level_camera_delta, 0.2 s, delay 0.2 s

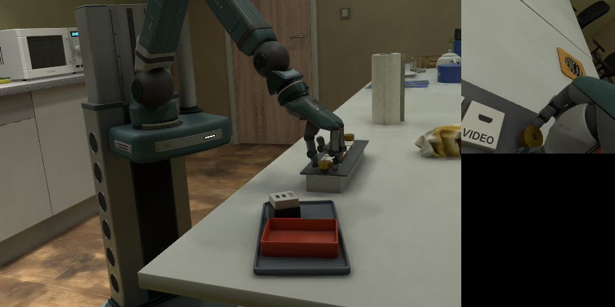R 171 260 905, 0 100 0, 71 0 -71, 17, tips 16 24 125, 15 68 126, 7 44 70. Base. Camera 318, -2 24 97, 100 8 0

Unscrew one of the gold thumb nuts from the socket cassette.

R500500500500500500483t497513498i502487497m500500500 B500500500
